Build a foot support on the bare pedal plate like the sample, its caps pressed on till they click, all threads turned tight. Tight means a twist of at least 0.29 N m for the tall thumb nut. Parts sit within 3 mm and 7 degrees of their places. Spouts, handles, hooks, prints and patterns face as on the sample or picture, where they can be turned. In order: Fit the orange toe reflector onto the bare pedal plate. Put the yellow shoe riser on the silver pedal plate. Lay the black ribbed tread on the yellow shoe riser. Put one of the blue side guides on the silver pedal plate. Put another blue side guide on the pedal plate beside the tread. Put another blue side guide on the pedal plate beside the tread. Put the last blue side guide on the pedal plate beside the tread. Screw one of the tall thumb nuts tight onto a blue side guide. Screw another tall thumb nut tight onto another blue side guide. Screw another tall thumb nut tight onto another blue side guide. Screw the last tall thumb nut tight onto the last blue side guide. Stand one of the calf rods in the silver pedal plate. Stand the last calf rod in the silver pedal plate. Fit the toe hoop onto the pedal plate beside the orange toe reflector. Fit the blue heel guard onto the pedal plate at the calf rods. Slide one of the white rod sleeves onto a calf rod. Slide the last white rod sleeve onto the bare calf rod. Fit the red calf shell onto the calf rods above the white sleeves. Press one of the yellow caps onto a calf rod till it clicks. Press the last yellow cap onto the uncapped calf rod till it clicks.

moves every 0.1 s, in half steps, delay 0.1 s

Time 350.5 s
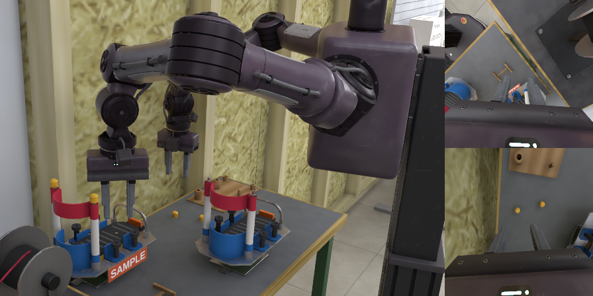C520 R474660619500600500593499463043e539555638 L454621487500600500402500479032e499529430

R502594499e453558452
R503572497
R504546498
R504522500
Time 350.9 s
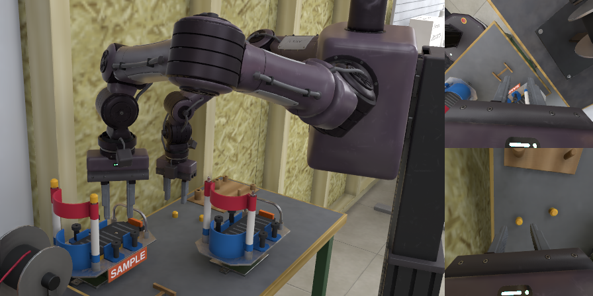C520 R474677619500600500592500462043e536563634 L454621487500600501402500479032e499529430

hold
hold
hold
hold
R504518500
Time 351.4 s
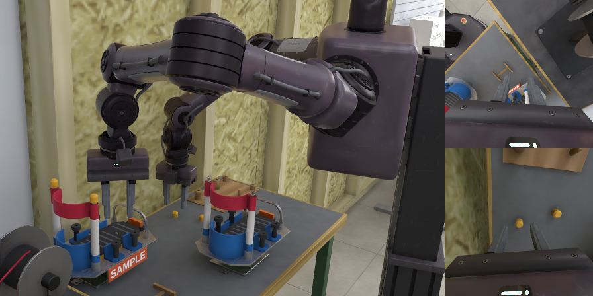C520 R473680619500600500593500462043e535564633 L454621487500600501402500479032e499529430

R506534499499500498500
R507540501
R504532500
R505520502
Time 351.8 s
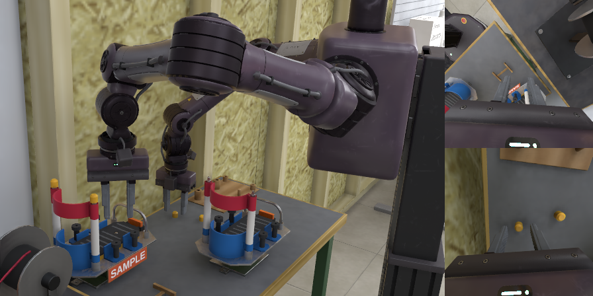C520 R473685619501600500593499462043e534568631 L454621487500600500402500479032e499529430

hold
hold
R505500502500500500460
R505500502500500500460
R504500500500500500460
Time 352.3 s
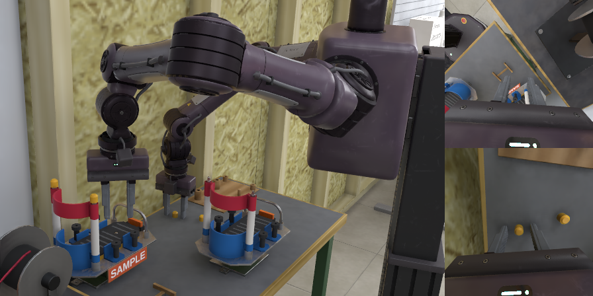C520 R473688619500600500593499462043e534570630 L454621487500600500402500479032e499529430

hold
R505500502500500500471
hold
hold
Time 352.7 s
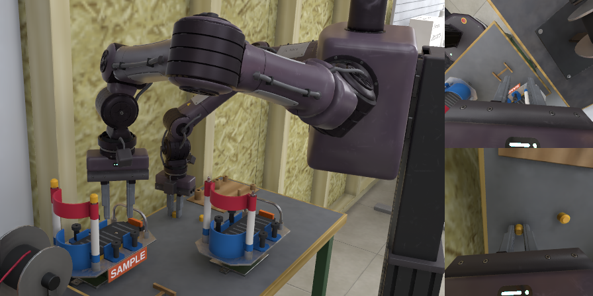C520 R473688619501600500593499462016e534570630 L454621487500600501402500479032e499529430

hold
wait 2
R507486501
R506466499
R508434494500496500500
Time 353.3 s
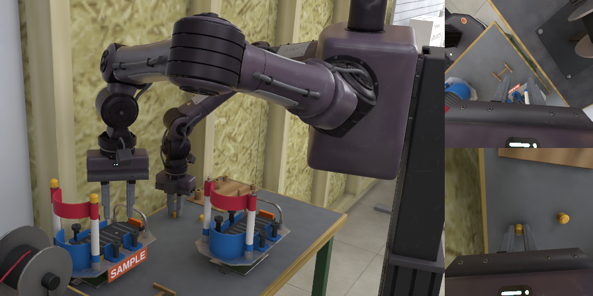C520 R474686619500600500593499462015e534569631 L454621487500600500402500479032e499529430

R511408485500488500500e493448503
R518398460500474500500e493436499
R527400436500460500500
R535410420500448500500
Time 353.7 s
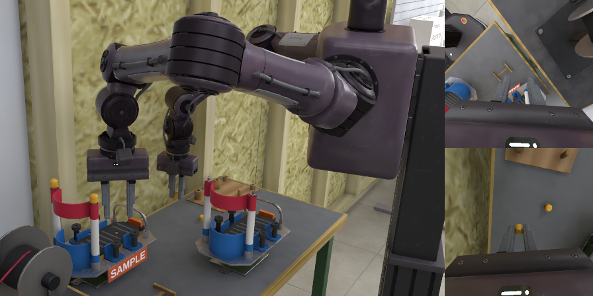C520 R475668614500600500596500472015e537557636 L454621487500600500402500479032e499529430

R539422409499442498500
R538428405499438498500
R538428405499438498500e465454459
R540426405500440500500e462454451
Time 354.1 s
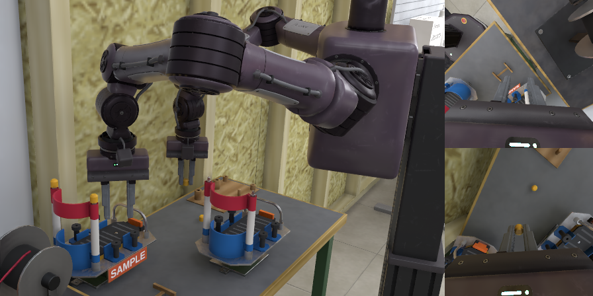C520 R483649594500600500599500514015e538545636 L454621487500600500402500479032e499529430

R540426405500438500500e463452449
R540426406499438498500
R539430407499442498500
R534440418500448500500
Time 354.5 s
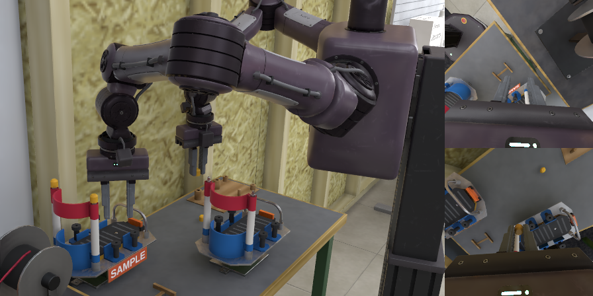C520 R491633573500600500582500558015e535533630 L454621487500600501402500479032e499529430

R529456431500456500500
R522478454499470498500
R513496475497482499500
R507502491
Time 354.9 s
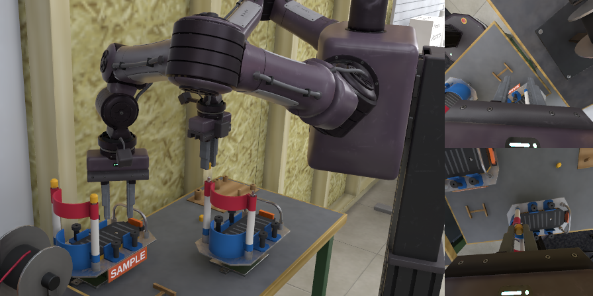C520 R497622558500600501558499581015e531527622 L454621486500600501402500479032e499529430

hold
hold
hold
R504512500503500501500
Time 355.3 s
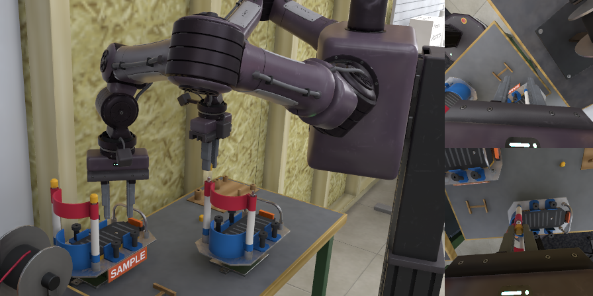C520 R497623557500600499555500583015e531527621 L454621487500600500402500479032e499529430

R504524500
R504526500
R503522503
R503520503
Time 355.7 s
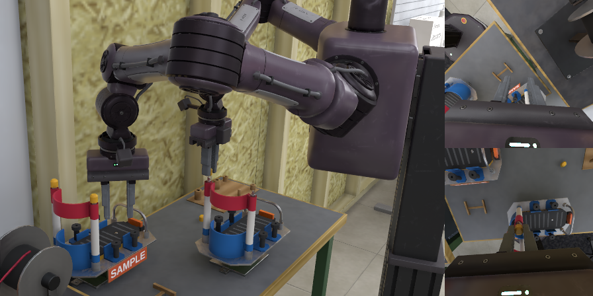C520 R497626556500600500555500583015e529529620 L454621487500600501402500479032e499529430

R505516502
R505510502
hold
hold
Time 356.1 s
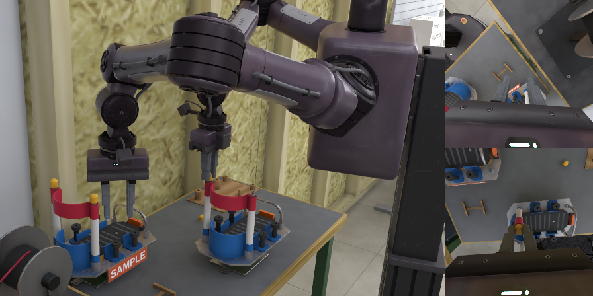C520 R497629556500600501555500583015e529530620 L454621487500600500402500479032e499529430

hold
R505512502
R506518504
R508526508
R508530508
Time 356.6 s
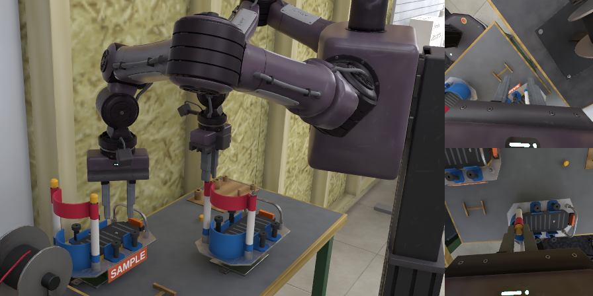C520 R497629556499600500555500583015e528530620 L455621487500600501402500479032e499529430

R508534508
R508536508e479516476
R508538508
hold
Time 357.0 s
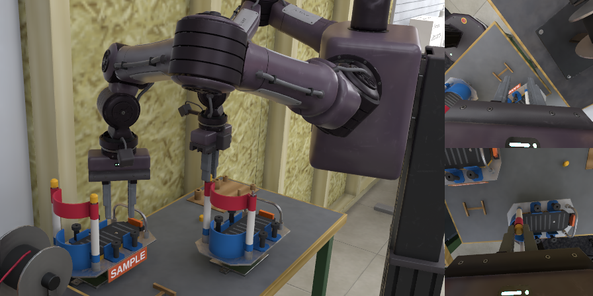C520 R497629556499600500555500583015e529530620 L455621486500600501402500479032e498529430

hold
hold
R508540509
R508542509
hold
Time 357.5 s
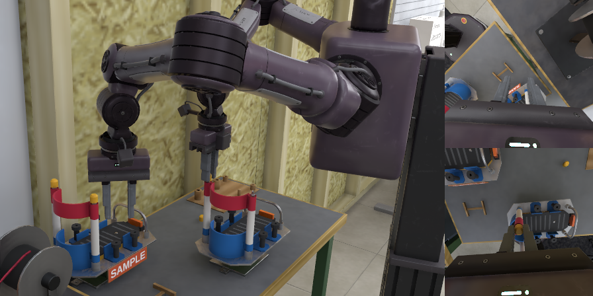C520 R497629556499600500555500583015e529530620 L455621486500600501402500479032e498529430

hold
R509532507
R509522505
R508512503
R508504503502500499514
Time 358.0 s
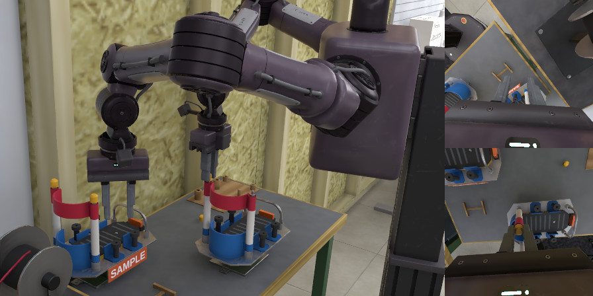C520 R497629557499600500555500583015e529530620 L454621487500600500402500479032e498529430

R508502503
R507502501500500500500
hold
hold
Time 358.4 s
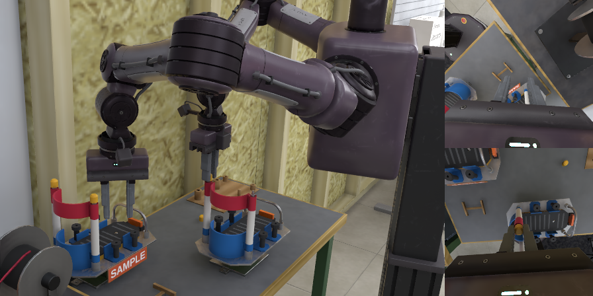C520 R497629556500600500555500583017e529530620 L454621487500600501402500479032e499529430

hold
hold
hold
R505486502
R503470503
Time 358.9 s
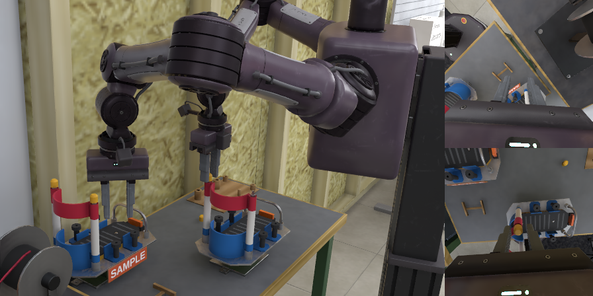C520 R497629557500600500555500583029e529530620 L454621487500600500402500479032e499529430

R503452507500504500500
R504446515500508500514
R503468533500516500500
R502502551500524500500
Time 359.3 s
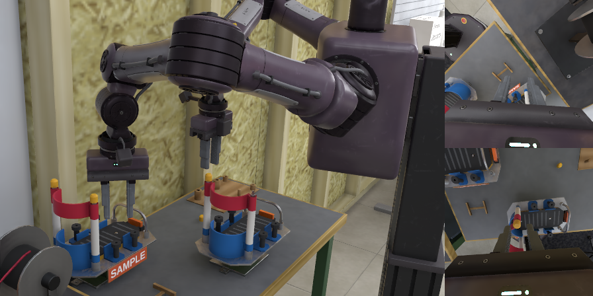C520 R497620558500600500558500582029e532525622 L454621487500600501402500479032e499529430

R500542565500532500500e503524518
R498572577500538500500e501538522
R499584583500540500500
R501588584500540500500
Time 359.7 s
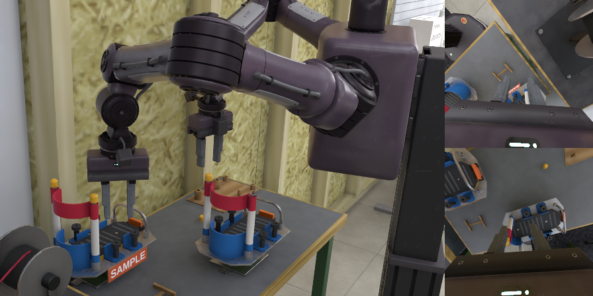C520 R496627571500600500575500566043e537530631 L454621487500600500402500479032e499529430

R501590584501542502500
R500590585501542502500
R500590585501542502500
R500590585500542500500e495548504
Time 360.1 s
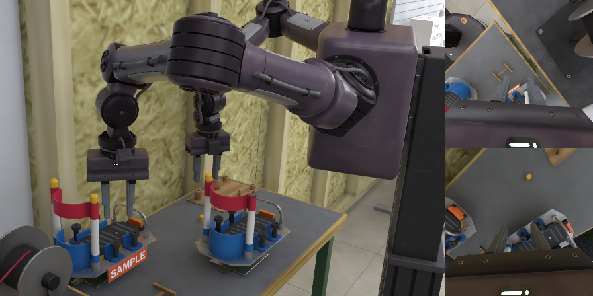C520 R495646589500600500592500539043e543541639 L454621487500600501402500479032e499529430

R499588583500540500500e498558505
R499586579501538502500e499570503
R503586568501532502500e491560493
R501578554501526502500
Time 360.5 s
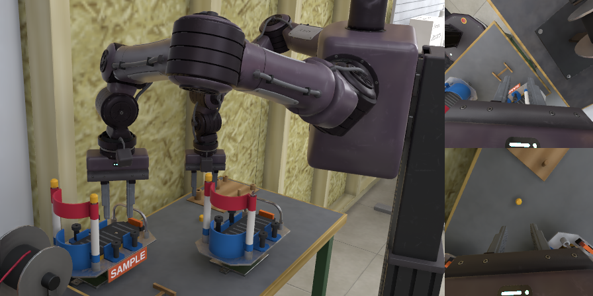C520 R494666607501600500600499509043e547554644 L454621487500600500402500479032e499529430

R503558532501516502500
R503540512
R502518504
R503506501500500500500
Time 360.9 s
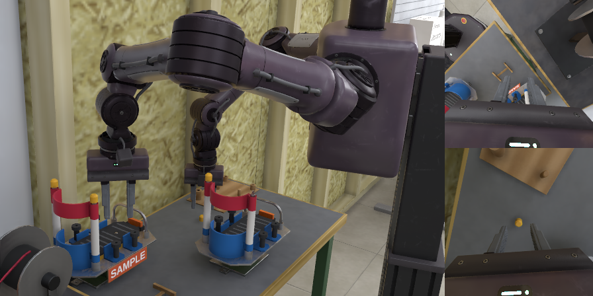C520 R494679615500600501600500496043e547561644 L454621487500600500402500479032e499528430

hold
hold
R504518500498500501500
R504534500
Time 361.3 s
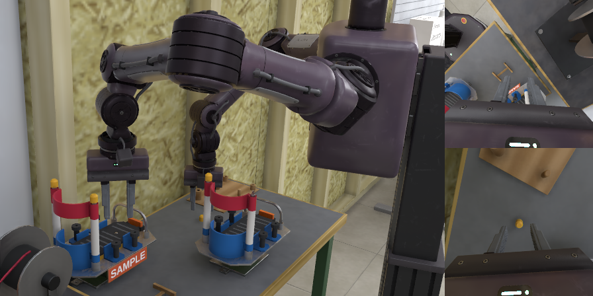C520 R494680615500600501600500496043e547562643 L454621487500600500402500479032e499528430

R504538500
R503534501
R503520503
hold
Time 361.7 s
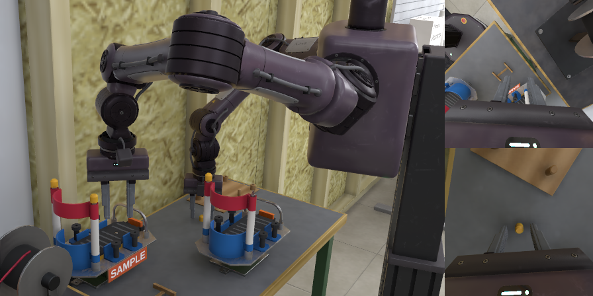C520 R494687615500600500600500496043e546566641 L454621487500600500402500479032e499528430

hold
R504502500500500500460
R504502500500500500460
R503502503500500500460
R503500503
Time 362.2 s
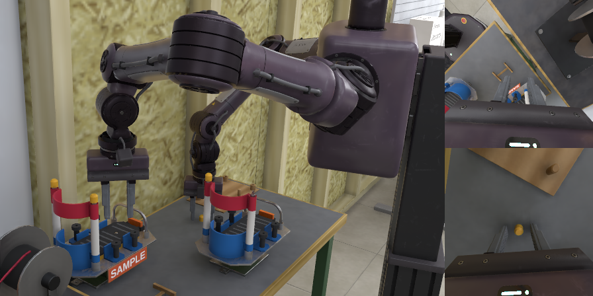C520 R494688615500600500600500496039e545566641 L454621487500600501402500479032e499528430

R503500503500500500468
hold
hold
hold
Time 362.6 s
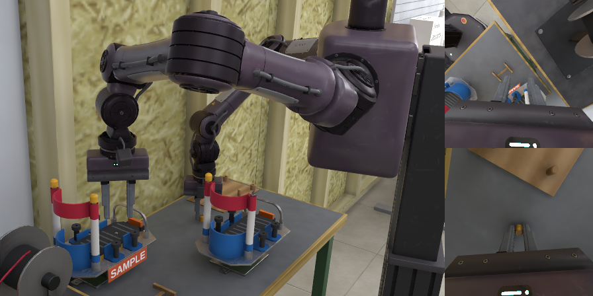C520 R494687615500600500600500496015e545566641 L454621487500600500402500479032e499528430

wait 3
R504488500
R504468498
R507440491500496500500
R516420476500490500500
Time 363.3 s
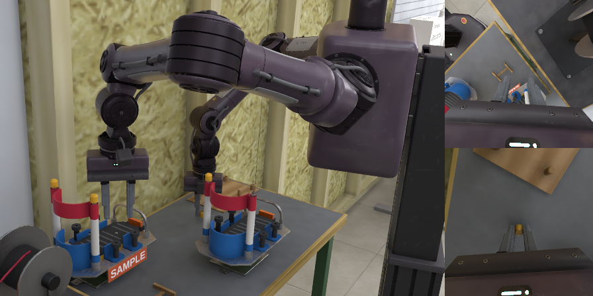C520 R494682614500600500600500496015e546564642 L454621487500600500402500479032e499528430

R524414450500480500500
R532418428500470500500
R536426413500466500500
R539432407500464500500
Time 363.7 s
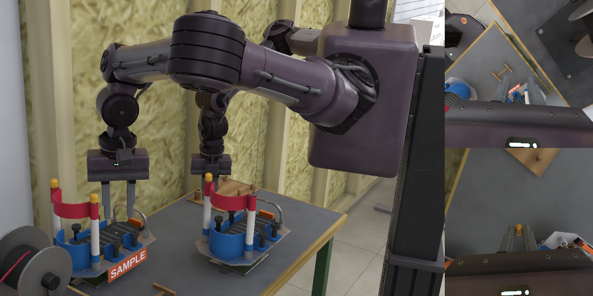C520 R499663601499600500599501514015e550556646 L454621487500600500402500479032e499528430

R539436407499462498500
R539436407499462498500e439468454
R538434405500464500500
R538434405500464500500
